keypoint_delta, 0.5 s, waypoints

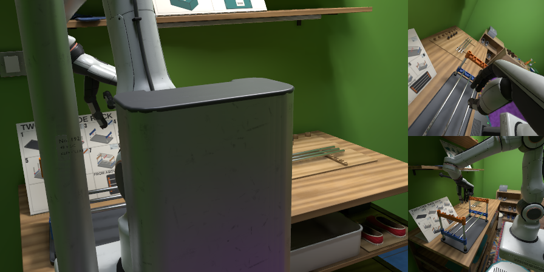R -259 282 1113, 2 100 3, 94 -3 34, 29, tips 21 41 176, 34 91 178, 9 92 178, -14 57 94, -30 55 84. Base. Camera 602, -1 29 96, 100 4 0

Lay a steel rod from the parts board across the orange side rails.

R501500500504500502496500499t500500500i500500500m500500500r500500500l500500500 B500346499
